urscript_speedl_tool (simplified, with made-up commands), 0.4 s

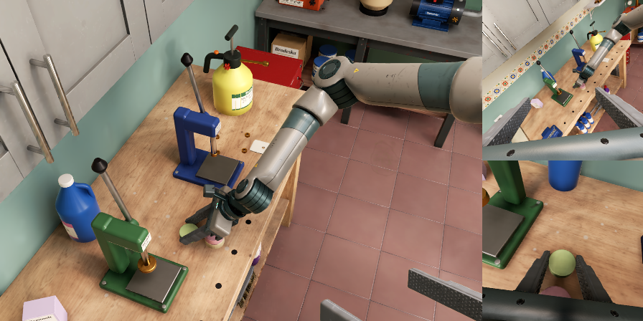R -144 1010 679, -66 74 11, 17 0 99, 51. L 153 474 229, -52 50 69, 86 29 43, 128. Camera 1031, 0 73 68, 100 0 0

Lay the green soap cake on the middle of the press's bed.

right: speedl(in_tool([0.016, -0.003, -0.022, -0.02, -0.01, 0.01]), a=5)
right: rq_move(173)
left: speedl(in_tool([0.000, 0.000, 0.000, 0.00, 0.00, 0.00]), a=5)
left: rq_move(0)
